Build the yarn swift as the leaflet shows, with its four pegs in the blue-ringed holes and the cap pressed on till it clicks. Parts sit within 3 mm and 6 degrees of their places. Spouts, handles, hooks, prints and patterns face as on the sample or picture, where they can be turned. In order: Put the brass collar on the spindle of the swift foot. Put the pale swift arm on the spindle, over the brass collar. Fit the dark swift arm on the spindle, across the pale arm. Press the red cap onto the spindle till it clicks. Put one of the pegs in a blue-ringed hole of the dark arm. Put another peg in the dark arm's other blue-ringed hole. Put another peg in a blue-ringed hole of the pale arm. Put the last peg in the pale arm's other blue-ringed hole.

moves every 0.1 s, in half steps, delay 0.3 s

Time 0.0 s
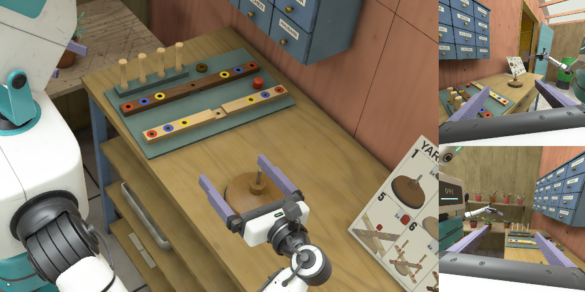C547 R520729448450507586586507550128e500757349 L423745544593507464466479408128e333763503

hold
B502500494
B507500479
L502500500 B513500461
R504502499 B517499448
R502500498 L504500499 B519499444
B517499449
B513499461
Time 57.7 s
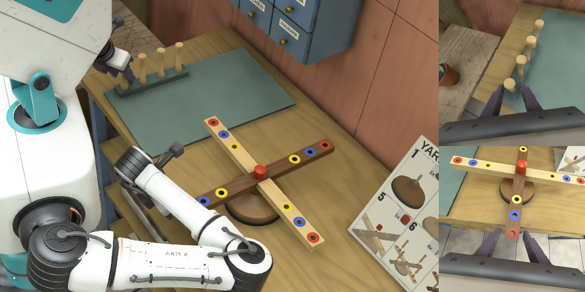C547 R498782457539589525554500416062e524724386 L449787580522587545590500456040e365701556

hold
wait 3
L500492500
L500480500
L502460498500502500500
L507444495500504500500
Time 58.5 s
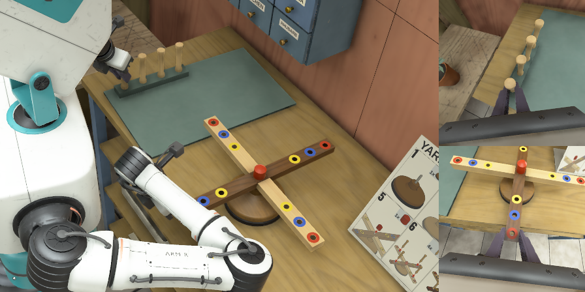C547 R498782457539589525554500416036e524724386 L449787580522587545590500456014e365701556

L528436484500510500500
L555438471500518500500
L575452460500520500500
L585468455500516500500
L589480452500514500500
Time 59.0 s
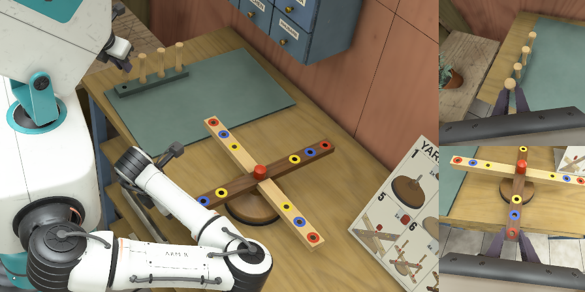C547 R498782457539589525554500416036e524724386 L452775579524587544588500453014e363700555

L591484452502514500500
L590486450502516498500
L592488450500518498500
L590488450500518500500e597516516
L590488450500520500500
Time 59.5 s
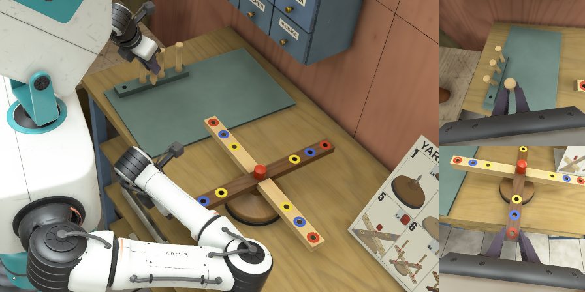C547 R498782457539589525554500416036e524724386 L474766566530587540579501439014e384708565

L590488450500520498500
L590490448500518498500
L590488450500520498500
L592486450500520500500
L590486448500520500500
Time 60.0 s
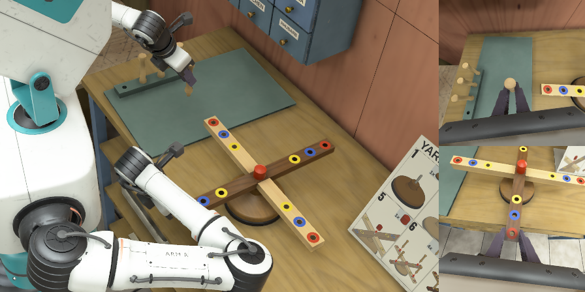C547 R498782457539589525554500416036e524724386 L499763552537587534567501426014e411713568

L590488448500520498500
L590488450500518498500
L590488450500518498500e572492466
L588488448500520498500e570486463
L588488448500520498500e565492459
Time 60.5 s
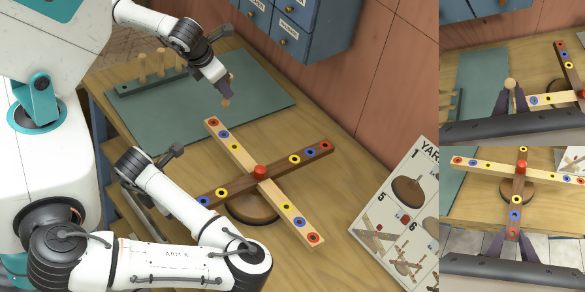C547 R498782457539589525554500416036e524724386 L524759537542587527553501415014e435714562

L588488450500516498500
L590488450500516498500
L590492450500514498500
L589496452500514498500
L585504455502516498500
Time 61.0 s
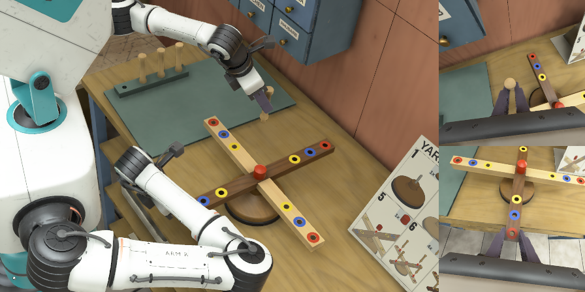C547 R498782457538589525554500416036e524724386 L548756523546587519538500407014e455712550

L575514458502516498500
L553524471500514498500
L530532484500512498500
L511528494500508498500
L502516500
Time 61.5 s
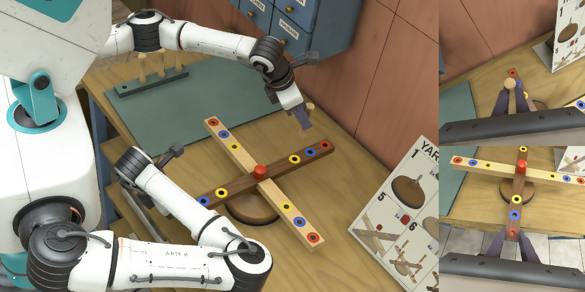C547 R498782457539589525554500416036e524724386 L571756509548587512524501403014e471710532

hold
hold
hold
L502504500
L504506501
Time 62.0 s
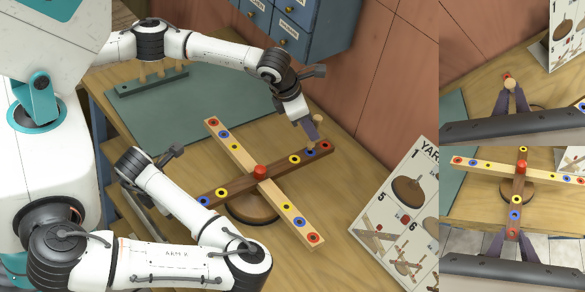C547 R498782457539589525554500416036e524724386 L575762507550586509518500402014e473713529

L504510499500498502500
L504510499
L502510500500500500500
L500510500
L500512500
L500512500
